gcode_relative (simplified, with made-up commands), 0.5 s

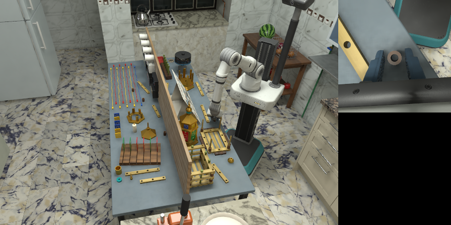R 361 -126 22, -44 -13 -89, -29 96 1, 32. Base. Camera 1823 480 1369, -62 -45 -64, -58 81 0

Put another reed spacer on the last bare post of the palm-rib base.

G91 G1 X0.2 Y0.0 Z0.7 A0.0 B0.0 C0.0 S9.8
